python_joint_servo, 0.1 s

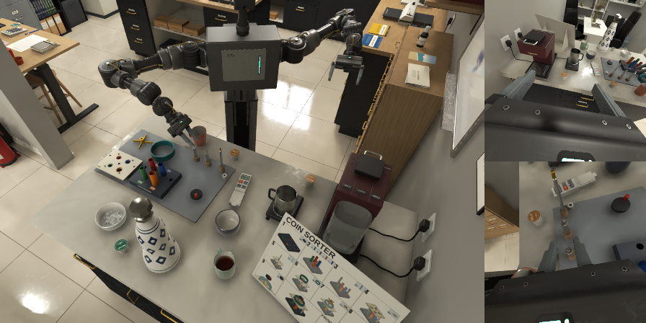R joints 85 74 -92 133 -41 -5 -92, 451 -259 137, 39 59 -71, 84 -54 0, 31. L joints 80 128 -61 144 -25 16 -79, 338 432 361, 84 -41 -36, -46 -88 -8, 110. Torso joints 803. Base. Camera 1453 -108 1090, -67 5 -74, 8 100 0
right.servo_j([1.486, 1.297, -1.601, 2.329, -0.714, -0.091, -1.614])
right.gripper.move(0.031)
left.servo_j([1.389, 2.235, -1.066, 2.510, -0.428, 0.280, -1.375])
left.gripper.move(0.110)
torso.move(0.803)
base.move(0.000, 0.000, 0.000)

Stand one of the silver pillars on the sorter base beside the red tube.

right.servo_j([1.466, 1.293, -1.607, 2.319, -0.697, -0.099, -1.633])
left.servo_j([1.389, 2.235, -1.065, 2.510, -0.428, 0.280, -1.374])
